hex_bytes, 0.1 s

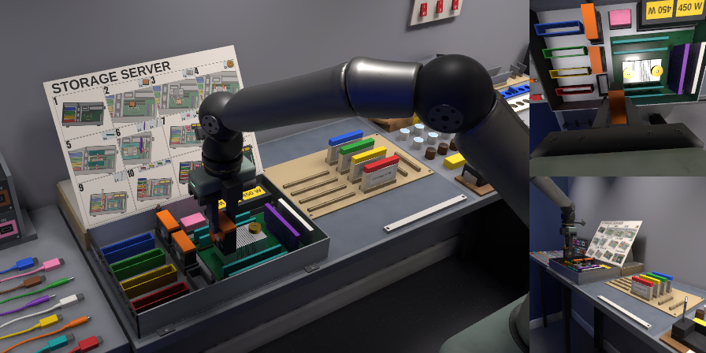R -48 685 826, 0 100 0, 84 0 54, 24. Camera 825, 2 57 82, 100 -4 0

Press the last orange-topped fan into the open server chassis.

7FE7648847FA7FE810FFF
